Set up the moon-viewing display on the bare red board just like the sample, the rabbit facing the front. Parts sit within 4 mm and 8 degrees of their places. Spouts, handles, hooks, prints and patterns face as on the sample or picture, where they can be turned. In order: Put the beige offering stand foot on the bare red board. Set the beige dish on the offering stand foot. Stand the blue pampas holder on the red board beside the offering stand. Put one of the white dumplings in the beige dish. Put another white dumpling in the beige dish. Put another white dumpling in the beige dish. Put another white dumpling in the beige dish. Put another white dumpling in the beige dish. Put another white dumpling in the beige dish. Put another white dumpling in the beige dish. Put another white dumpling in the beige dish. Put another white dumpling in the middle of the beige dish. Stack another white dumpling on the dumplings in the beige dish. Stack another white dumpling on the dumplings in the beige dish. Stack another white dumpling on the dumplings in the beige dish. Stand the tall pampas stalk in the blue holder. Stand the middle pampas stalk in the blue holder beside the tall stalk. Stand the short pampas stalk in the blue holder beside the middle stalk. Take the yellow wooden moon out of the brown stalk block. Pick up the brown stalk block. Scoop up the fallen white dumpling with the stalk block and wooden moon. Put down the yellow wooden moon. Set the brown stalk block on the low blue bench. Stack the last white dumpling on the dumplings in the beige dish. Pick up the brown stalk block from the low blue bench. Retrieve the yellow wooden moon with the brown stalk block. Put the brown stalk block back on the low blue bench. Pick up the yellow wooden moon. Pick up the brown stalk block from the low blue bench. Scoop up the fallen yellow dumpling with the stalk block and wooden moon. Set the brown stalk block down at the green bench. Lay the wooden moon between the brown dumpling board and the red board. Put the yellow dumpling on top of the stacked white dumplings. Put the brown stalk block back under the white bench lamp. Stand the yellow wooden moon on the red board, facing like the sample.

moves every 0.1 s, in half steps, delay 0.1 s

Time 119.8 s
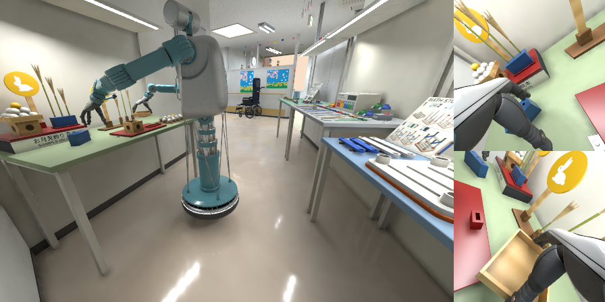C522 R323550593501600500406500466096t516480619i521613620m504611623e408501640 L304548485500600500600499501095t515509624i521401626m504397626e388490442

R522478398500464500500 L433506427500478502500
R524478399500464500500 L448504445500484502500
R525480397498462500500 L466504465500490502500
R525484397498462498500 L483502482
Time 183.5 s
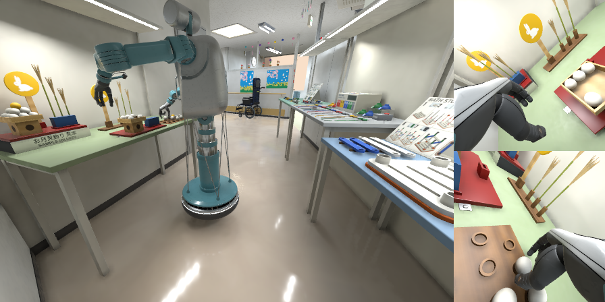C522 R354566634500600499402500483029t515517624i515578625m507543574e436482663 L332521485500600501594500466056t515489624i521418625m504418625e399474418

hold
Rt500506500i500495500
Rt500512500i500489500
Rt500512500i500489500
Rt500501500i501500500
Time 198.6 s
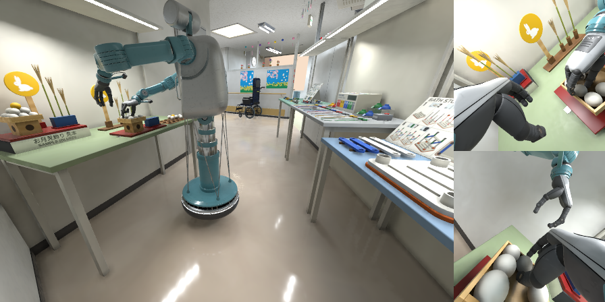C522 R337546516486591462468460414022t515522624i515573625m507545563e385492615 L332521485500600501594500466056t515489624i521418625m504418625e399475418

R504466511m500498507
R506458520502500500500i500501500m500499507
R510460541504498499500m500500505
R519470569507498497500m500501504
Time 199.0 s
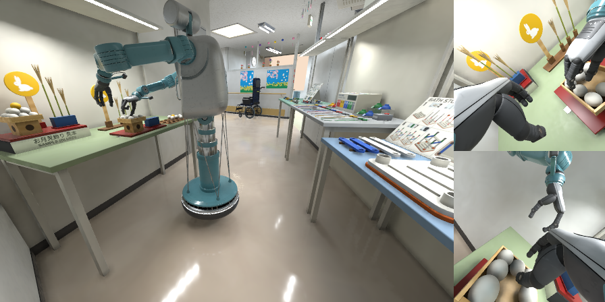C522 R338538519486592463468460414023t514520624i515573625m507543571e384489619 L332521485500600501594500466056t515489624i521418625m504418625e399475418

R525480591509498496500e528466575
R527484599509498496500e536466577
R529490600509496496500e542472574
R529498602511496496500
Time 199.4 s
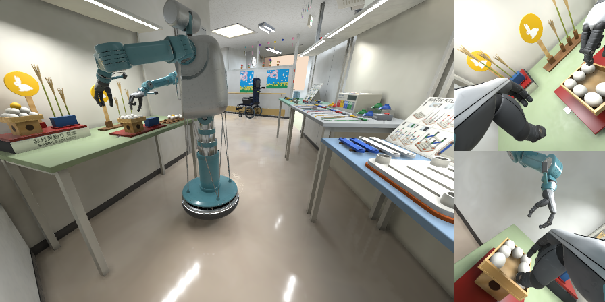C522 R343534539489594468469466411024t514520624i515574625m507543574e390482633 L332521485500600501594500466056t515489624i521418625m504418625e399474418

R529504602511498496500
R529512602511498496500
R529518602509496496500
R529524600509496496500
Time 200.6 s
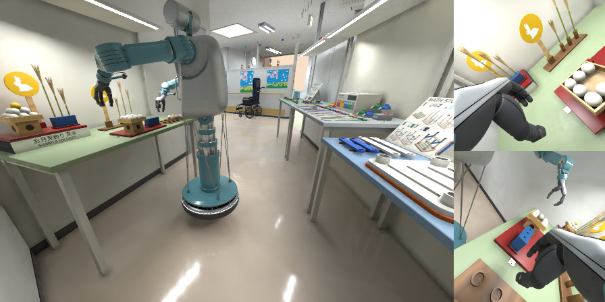C522 R361547603497599489472488405024t514520624i515574625m507544574e423473662 L332521485500600501594500466056t515489624i521418625m504418625e399474418

R527528599511498498500
R527526599511498496500
R526528595511498496500
R524530584509498498500
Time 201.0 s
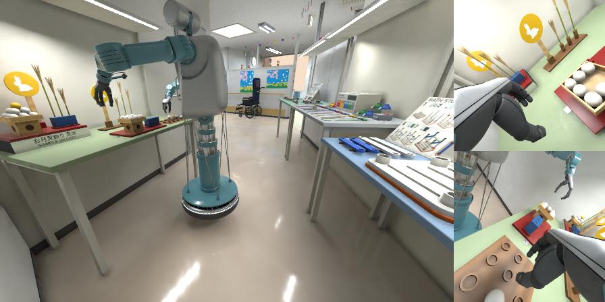C522 R367553625499600496474496404024t514520624i515574625m507544574e430471665 L332521485500600501594500466056t515489624i521418625m504418625e399474418

R518530563507498497500
R507530534
R502524513
R500512502
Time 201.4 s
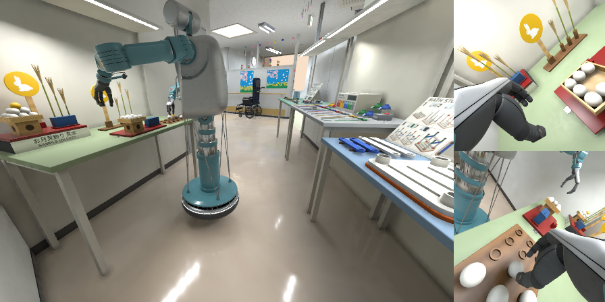C522 R370559636500600500475500403024t514520624i515574625m507544574e432472665 L332521485500600501594500466056t515489624i521418625m504418625e399474418

hold
hold
hold
R500512502t501496500i500504500
R502524502e489506496
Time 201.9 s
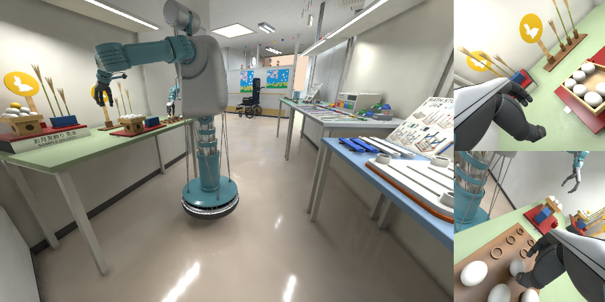C522 R370560636500600500475500403024t514520624i515574625m507544574e431472665 L332521485500600501594500466056t515489624i521418625m504418625e399474418

R502532500
R500528498
R500518500
hold
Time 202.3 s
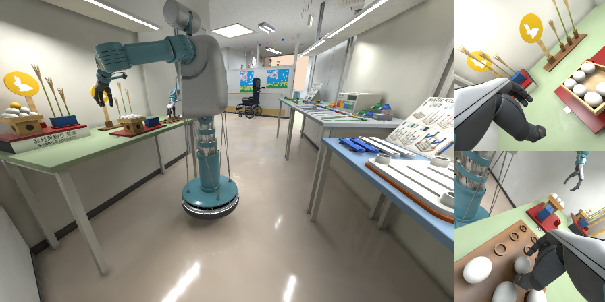C522 R370565636500600500475500403029t515517624i515578625m507544574e429475664 L332521485500600501594500466056t515489624i521418625m504418625e399474418

R500500500
hold
Rt500504500i500498500
Rt500509500i500492500
Rt500512500i500489500
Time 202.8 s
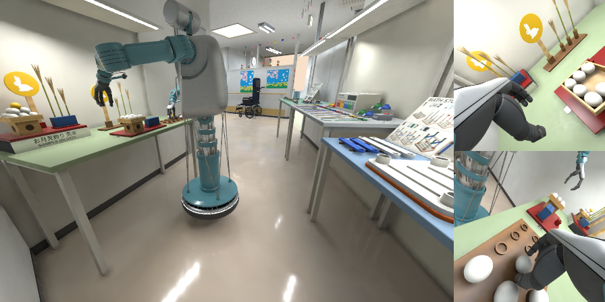C522 R370566636500600500475500403027t515518624i515577625m507544574e429475663 L332521485500600501594500466056t515489624i521418625m504418625e399474418

Ri500489500
Rt500501499i501500500
Rt500505498i501496499m500500497
R500498500t501509497i502493498
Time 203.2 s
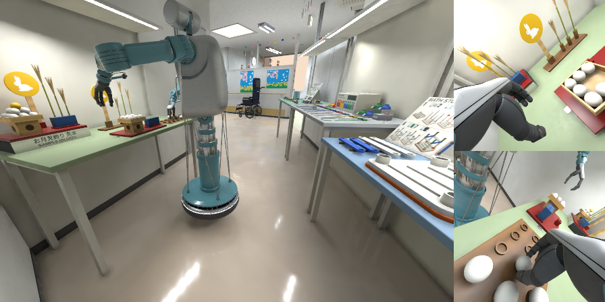C522 R370566636500600500475500403019t515523624i515571625m507544574e429475663 L332521485500600501594500466056t515489624i521418625m504418625e399474418

R500486500t501508498i501493498m500500497
R498470498t501510498i501491498m500500497
R495456483502502500500m500500497
R489450461504502499500m500500497
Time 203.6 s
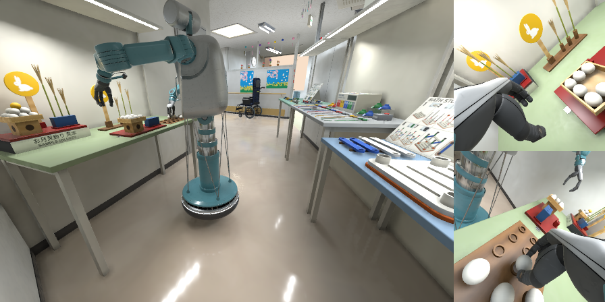C522 R370562636500600500474500403018t515525624i516571625m507544570e430473664 L332521485500600501594500466056t515489624i521418625m504418625e399474418

R481456431507502497500t501509499m500500497
R474466407511502496500
R470470394511502496500m500500497
R471470390511502496500
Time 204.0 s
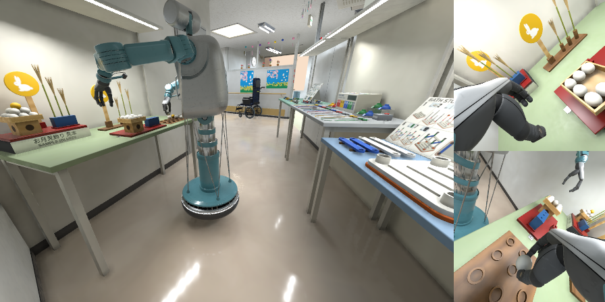C522 R366553620502600507473507404018t516525624i516571625m507544566e428471664 L332521485500600501594500466056t515489624i521418625m504418625e399474418

R471470390511504496500m500500497e436506475
R471470390511504496500
R471470392511504496500
R473470391511504496500m500501499
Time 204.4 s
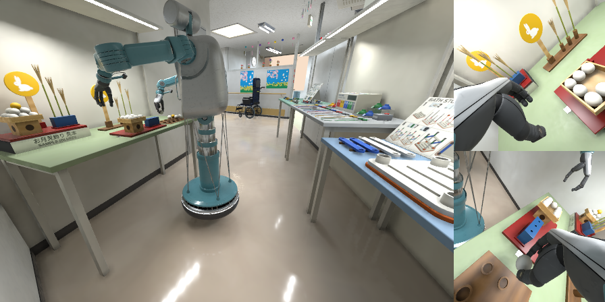C522 R360547597505599515472516405018t516525624i516571625m507544563e415473659 L332521485500600501594500466056t515489624i521418625m504418625e399474418

R473470393511504496500
R471470390511502496500
R469472390511502496500e415496418
R471476390511504496500
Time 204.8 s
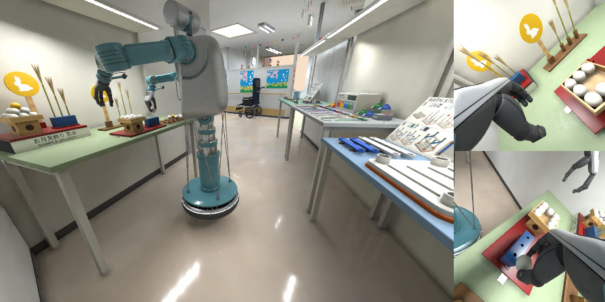C522 R354540575508597523471525408018t516525624i516571625m507545563e398475646 L332521485500600501594500466056t515489624i521418625m504418625e399474418

R471480390513504496500
R471482390511502498500
R469488388511502498500
R471494390511502498500
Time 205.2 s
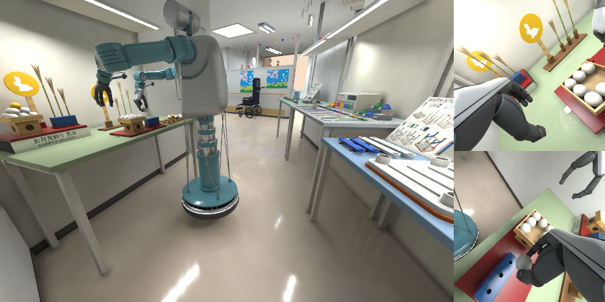C522 R348536552512594532469534411018t516525624i516571625m507545563e382474625 L332521484500600501594500466056t515489624i521418625m504418625e399474418

R475502401511502498500e468492383
R480512418509502498500
R487522451
R494528478
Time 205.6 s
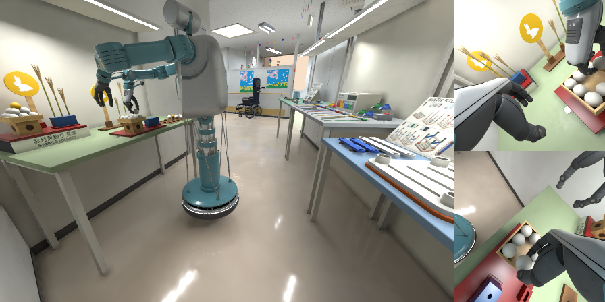C522 R343537532515591538469541414018t516525624i516571625m507545563e375473600 L332521484500600501594500466056t515489624i521418625m504418625e399474418

R497520495
hold
hold
hold
R501510504
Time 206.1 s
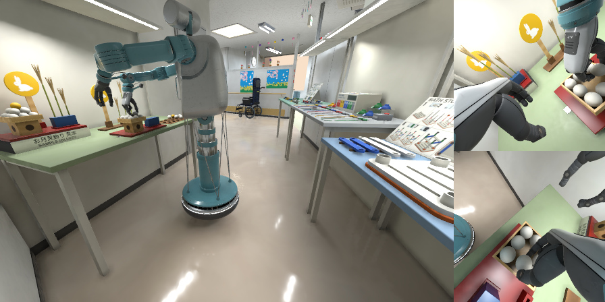C522 R343541531514591538469541414018t516525624i516571625m507545563e375476596 L332521484500600501594500466056t515489624i521418625m504418625e399474418

R503520507
R501524506
R500522502502500500500
hold
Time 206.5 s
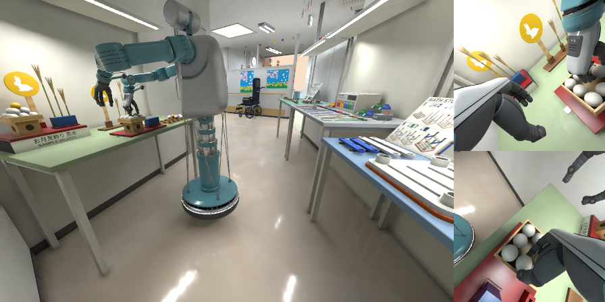C522 R343544532514591538469541414018t516525624i516571625m507545563e376477597 L332521485500600501594500466056t515489624i521418625m504418625e399474418

R500504498500500500500
R500500500
hold
Rt501507499i500493499
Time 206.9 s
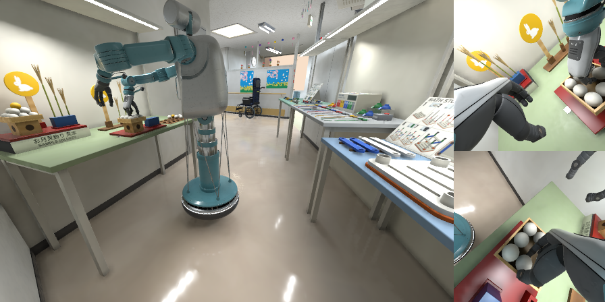C522 R343546532514591538468541414018t516525624i516571625m507545563e376478596 L332521485500600501594500466056t515489624i521418625m504418625e399474418

Rt500502500i500498500
Rt500499500i500501500
Rt500499500
Rt500498500i500502500
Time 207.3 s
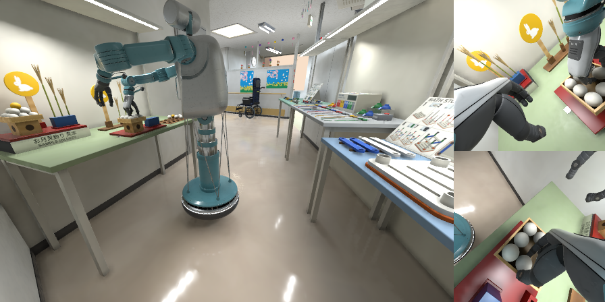C522 R343546532514591538468541414020t516524625i515572625m507545563e376478596 L332521485500600501594500466056t515489624i521418625m504418625e399474418

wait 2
Rt500497500m500499503
R500498500m500499506
R498486498m500500507
R498472498m500500506
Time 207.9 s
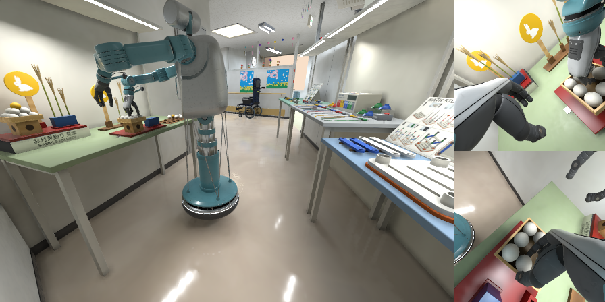C522 R343545532514591538468541414023t515521625i515574625m507544565e376478596 L332521485500600501594500466056t515489624i521418625m504418625e399474418

R502460509m500500506
R504458529498500502500
R508464563494500501500e505478578
R512472592491498502500
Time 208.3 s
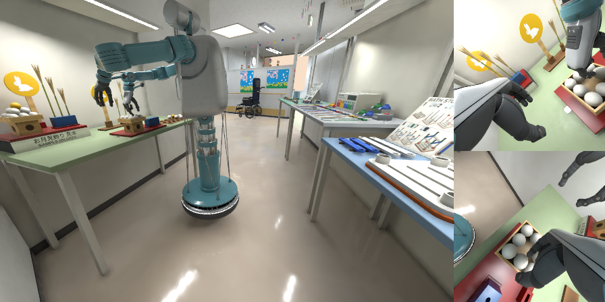C522 R343538534513592538468540414024t515520625i515574625m507544573e375475600 L332521484500600501594500466056t515489624i521418625m504418625e399474418

R515482607489498502500
R517488609489498502500
R518498612489496502500
R516506611489496502500
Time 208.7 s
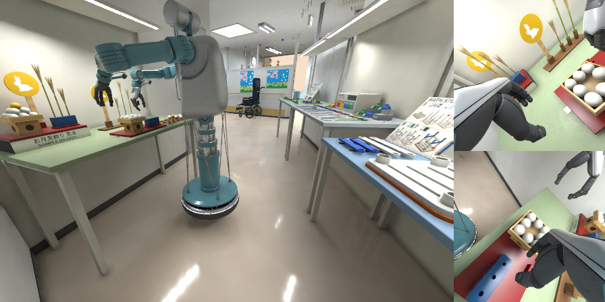C522 R346534555511594531469533411024t515520625i515574625m507544574e381473624 L332521485500600501594500466056t515489624i521418625m504418625e399475418

R516516611489498502500e567500591
R517522609489498502500e569498581
R517526609491498502500e571500571
R517530609491498502500e573502564
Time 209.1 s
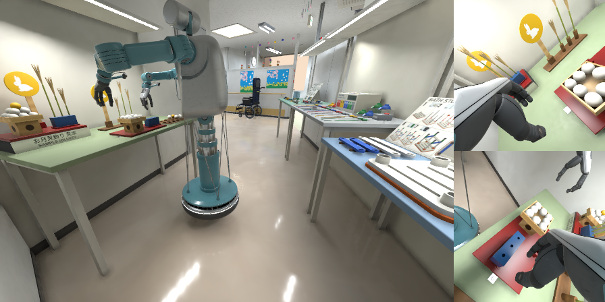C522 R349536578508597523470525408024t515520625i515574625m507544574e395473644 L332521485500600501594500466056t515489624i521418625m504418625e399474418

R515530609489498502500e571498555
R515530609489498502500
R515530609489496504500
R515530607491496504500
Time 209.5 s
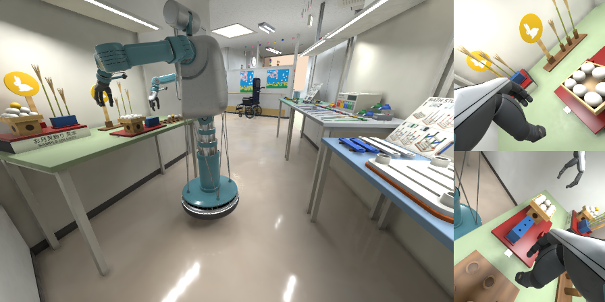C522 R353543601506599516471517406024t515520625i515574625m507544574e410473656 L332521485500600501594500466056t515489624i521418625m504418625e399475418

R517530607491498504500
R515528607489498502500
R517530609489496502500
R515530607491496504500
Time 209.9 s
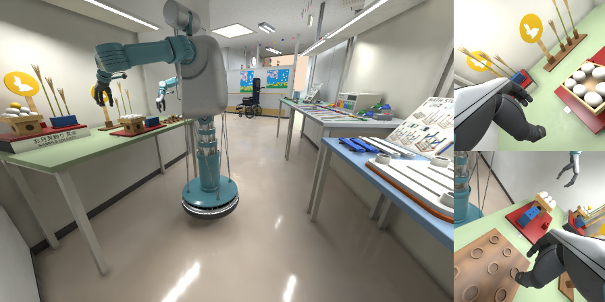C522 R356549624503600508472509404024t515520625i515574625m507544574e421473661 L332521485500600501594500466056t515489624i521418625m504418625e399475418

R515530599491498504500
R513532586493498503500
R507534555496498501500
R503530525e485512491
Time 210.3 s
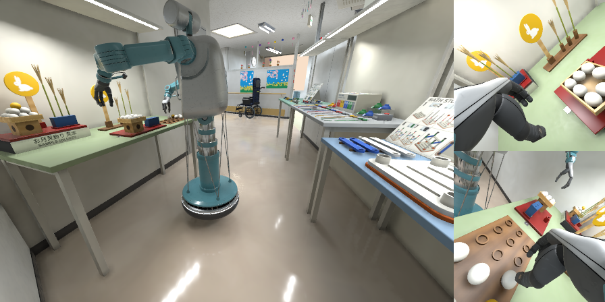C522 R359555645501600501474501404024t515520625i515574625m507544574e424476662 L332521485500600501594500466056t515489624i521418625m504418625e399475418

R501520506
hold
hold
hold
